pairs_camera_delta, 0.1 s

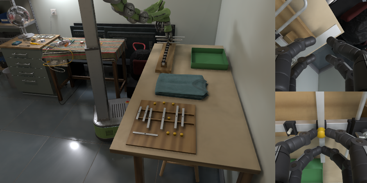R 308 -489 2032, 23 84 49, 21 -54 82, 10, tips 18 -13 146, 18 14 146, -18 6 145, -18 -5 146. L 230 -623 2170, 4 84 54, -64 -39 66, 18, tips 19 17 147, 18 -17 147, -18 -17 147, -18 17 147. Base. Camera 827, -4 -84 -54

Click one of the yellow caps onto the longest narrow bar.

R: position x=+0 y=+1 z=+0 grip=-10 thumb thumb_x=+0 thumb_y=+30 thumb_z=-19 index index_x=+0 index_y=-42 index_z=-29 middle middle_x=+0 middle_y=-39 middle_z=-31 ring ring_x=+0 ring_y=+40 ring_z=-32 | L: position x=+0 y=+0 z=+0 grip=-1 index index_x=+0 index_y=+0 index_z=+0 middle middle_x=+0 middle_y=+0 middle_z=+0 ring ring_x=+0 ring_y=+0 ring_z=+0 | base forward=+0 left=+0 turn_left=+0.0
